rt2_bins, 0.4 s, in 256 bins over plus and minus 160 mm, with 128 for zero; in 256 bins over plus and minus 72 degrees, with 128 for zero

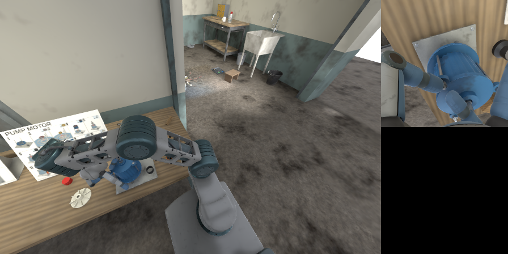R 391 379 137, 12 -20 -97, 51 -83 23, 12, tips 0 -15 127, 124 0 137, 0 16 127, -124 0 138. Base. Camera 13 132 732, 62 -27 -74, -39 -92 0

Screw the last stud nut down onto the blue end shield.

0 128 128 127 125 146 211 237 128 128 128 128 128 128 128 128 128 128 128 128 128 128 128
